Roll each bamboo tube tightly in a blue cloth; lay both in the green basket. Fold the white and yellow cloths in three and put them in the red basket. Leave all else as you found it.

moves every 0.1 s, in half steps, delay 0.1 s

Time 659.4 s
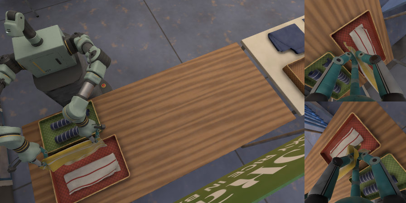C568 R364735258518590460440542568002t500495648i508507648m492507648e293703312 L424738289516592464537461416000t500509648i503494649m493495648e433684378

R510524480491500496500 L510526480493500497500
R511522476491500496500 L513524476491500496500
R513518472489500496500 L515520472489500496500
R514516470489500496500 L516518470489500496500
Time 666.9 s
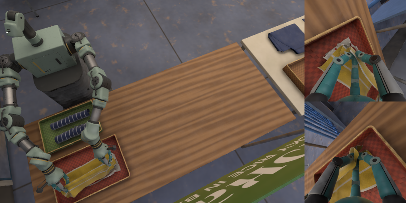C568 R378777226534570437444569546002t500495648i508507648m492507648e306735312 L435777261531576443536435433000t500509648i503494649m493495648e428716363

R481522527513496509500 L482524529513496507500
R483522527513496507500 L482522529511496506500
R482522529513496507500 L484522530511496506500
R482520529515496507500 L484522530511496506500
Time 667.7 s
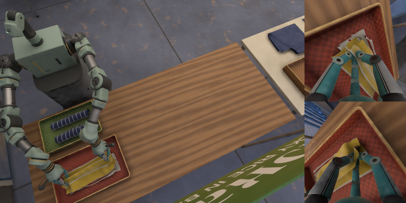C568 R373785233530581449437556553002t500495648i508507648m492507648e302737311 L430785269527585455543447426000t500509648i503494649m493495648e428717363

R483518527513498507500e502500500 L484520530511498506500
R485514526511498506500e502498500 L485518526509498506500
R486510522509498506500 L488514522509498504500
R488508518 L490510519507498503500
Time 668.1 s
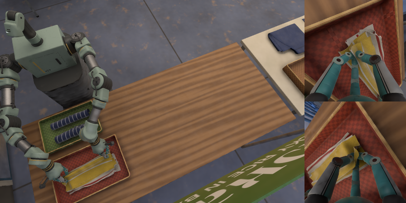C568 R370788237527585455434550556002t500495648i508507648m492507648e300737311 L427789273524588460545453424000t500509648i503494649m493495648e429718363

R491504513504500503500
R495500507
hold
hold
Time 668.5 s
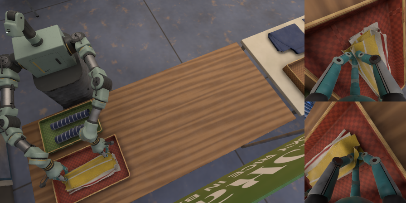C568 R369790239526586457433548557002t500494648i508507648m492507648e299738310 L426790274523590462546456423000t500509648i503494649m493495648e429718363

hold
Rt500518489i478485484m520486485 Lt500482489i479516483m521513484
R497496506502502500500t500502495i494494493m505495493 Lt500497495i496506492m505504493
R497496506502502498500t500482499i512504498m488505498 L499496506t500514498i516495498m488494498
R499494506502504498500t500482499i518509499m482509500 Lt500520499i523490499m481490499
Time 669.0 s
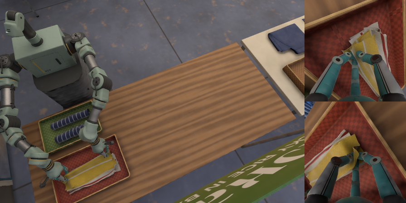C568 R369789239526587457434548557003t500492647i509506647m492506646e300738310 L426790274523590463546456423001t500511647i504495647m492495647e429718363

R501494506503504496500t500477500i519510501m481510502 Lt500521500i524489500m480489501
R500494508503506496500t500488500i511506501m489506501 L497496506t500510500i513493500m488493501
Rt500495500i504502500m496502500 L497496506500500502500i504498500m496498500
R499494508502506498500 Lt500499500
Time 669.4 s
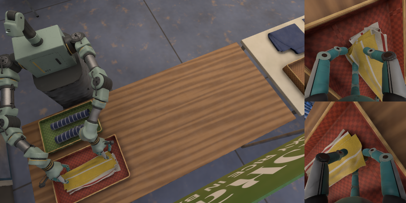C568 R369789239526587458436548560044t500470647i526515647m474515647e300737310 L426790275523590463546456423045t500531646i526485646m474485647e429718363

R499494506502506498500 L499496506
R499494508502506498500 L499496506
R499494506503506496500
R497494507503506496500 L499496506
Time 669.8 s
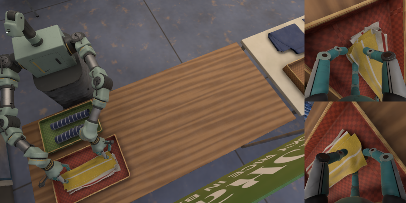C568 R369789240525587458438548562044t500470647i526515646m474515647e300737310 L426790275523590463547456423044t500530646i526485646m474485646e430717364

R497494506503506496500
R499494506502506498500 L499496506
R499494506500506498500
R499494506500506498500 L499496506
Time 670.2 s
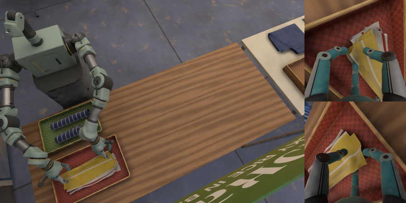C568 R368788240525588459441548565044t500470647i526515646m474515647e299737310 L426790276523590462547456423044t500530646i526485646m474485646e430717364

hold
hold
R499496506502502500500 L497496504
hold
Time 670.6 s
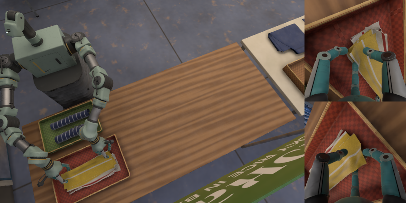C568 R368788240525587458443548566044t500470647i526515646m474515647e299737310 L426790276523590462547456423044t500530646i526485646m474485646e430717364

hold
R499496504
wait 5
L497496504
hold
hold
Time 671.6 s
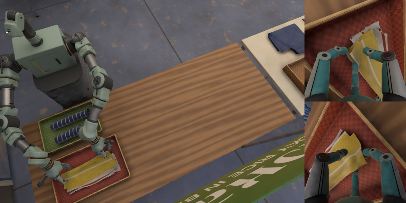C568 R368788240525588459443547567044t500470647i526515646m474515647e299737310 L426790276522590463547456423044t500530646i526485646m474485646e430717364

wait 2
R496496509t500492500i507504500m493504500 L498496510t500509500i508495500m492495500
R493496517t500487500i511507500m489506500 L495492515502500500500t500513500i511493500m489493500
R487496528500502498500i510506500 L494488523
R483494534502504498500 L491480527504502503500
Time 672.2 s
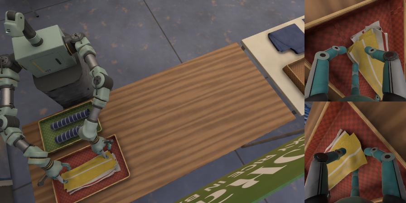C568 R368788241525588459443547567057t500463647i531518647m469518647e298737310 L425790277522590463547456423058t500538647i532482647m468482647e431716365

R478490539504506499500 L490474529504504503500m498499500
R480484541506506501500 L491466527504504503500
R480478539507506503500 L494462523504504503500
R483474537507506503500 L496458522504504503500
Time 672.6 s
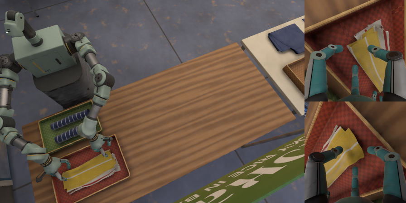C568 R366788246525588460445547569069t500457647i537521647m463521647e292737309 L424787280521591464546458422069t500543646i537478647m463479646e433713367

R484466532507508503500 L498458520504504503500
R487462528508508501500 L501456518504504503500
R487456524508508501500 L501454516504504503500
R490452522506508501500 L501454516504504503500
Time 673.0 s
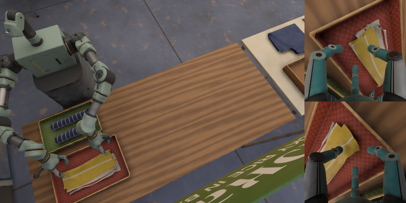C568 R363783251521590462447543573070t500457647i537521647m463521647e289734309 L424780283519592465545460420069t500543646i537478647m463479646e435708369

R488450520506508501500 L501454516504504501500
R490450520506508501500 L501456516
R490450519 L501456516502504500500
R490452519504506501500 L501456516
